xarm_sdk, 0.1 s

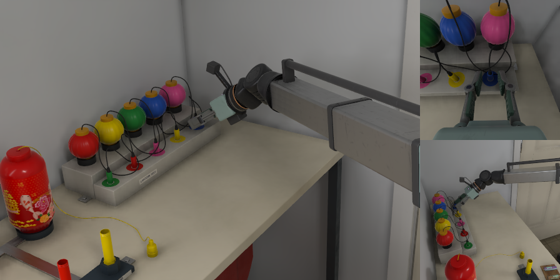R 987 -524 62, 83 0 -56, 0 -100 0, 33. Camera 93 625 733, 54 -71 -45, -81 -58 -6
arm.set_servo_cartesian([986.6, -523.8, 61.9, 179.9, -56.0, 0.0])
arm.set_gripper_position(289)

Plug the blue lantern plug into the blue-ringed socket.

arm.set_servo_cartesian([984.2, -523.4, 62.4, 180.1, -56.0, -0.1])
